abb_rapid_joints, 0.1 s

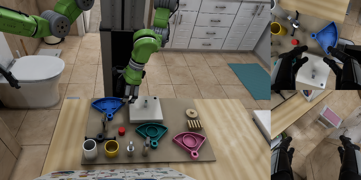R joints 38 1 50 72 68 -136 59, 517 -447 1044, 37 8 -92, 73 -64 24, 126, tips 18 -74 147, 18 74 147, -18 74 147, -18 -74 147. L joints -21 -5 21 102 63 -135 90, 438 2 943, 10 -27 -96, -97 -23 -4, 53, tips 18 39 147, 18 -30 147, -18 -30 147, -18 30 147. Torso joints 806. Base. Camera 985 -21 1497, -72 9 -68, 6 100 7
T_ROB_R: MoveAbsJ [38.0,0.9,49.8,71.7,68.3,-135.5,59.2], vmax, fine, tool0;
T_ROB_R: g_MoveTo 126.1;
T_ROB_R: Set_thumb [18.4,-73.9,146.7];
T_ROB_R: Set_index [18.4,73.7,146.7];
T_ROB_R: Set_middle [-18.4,73.7,146.7];
T_ROB_R: Set_ring [-18.4,-73.7,146.7];
T_ROB_L: MoveAbsJ [-20.9,-4.7,21.1,101.7,63.4,-135.2,89.6], vmax, fine, tool0;
T_ROB_L: g_MoveTo 53.1;
T_ROB_L: Set_thumb [18.4,39.1,146.9];
T_ROB_L: Set_index [18.4,-30.0,146.9];
T_ROB_L: Set_middle [-18.4,-30.0,146.9];
T_ROB_L: Set_ring [-18.4,30.0,146.9];
Set_torso [805.5];
Set_base [0.0,0.0,0.0];

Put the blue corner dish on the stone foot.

T_ROB_R: MoveAbsJ [30.0,1.3,50.4,72.6,62.4,-134.1,61.6], vmax, fine, tool0;
T_ROB_R: Set_thumb [18.4,-73.8,146.7];
T_ROB_R: Set_index [18.4,73.6,146.7];
T_ROB_R: Set_middle [-18.4,73.6,146.7];
T_ROB_R: Set_ring [-18.4,-73.6,146.7];
T_ROB_L: MoveAbsJ [-24.5,2.3,18.7,94.0,60.6,-135.1,84.3], vmax, fine, tool0;
T_ROB_L: g_MoveTo 40.4;
T_ROB_L: Set_thumb [18.4,27.1,147.0];
T_ROB_L: Set_index [18.4,-27.4,146.9];
T_ROB_L: Set_middle [-18.4,-27.4,146.9];
T_ROB_L: Set_ring [-18.4,27.3,146.9];
Set_base [0.1,0.0,0.0];
